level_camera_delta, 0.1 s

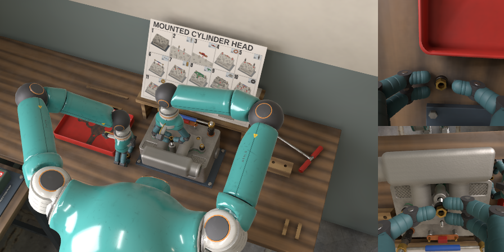R -82 1313 873, 0 100 0, -94 0 33, 9, tips 0 -15 129, 12 10 131, -12 12 131. L -258 1529 943, 0 100 0, 35 0 94, 27, tips 0 23 130, 12 -21 130, -12 -21 131. Base. Camera 1531, -2 82 58, 100 2 0

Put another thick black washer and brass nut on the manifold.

R500505500500500500491t500506497i500496498m500494497 L500500500500500500501i500500500m500500500 B500500500
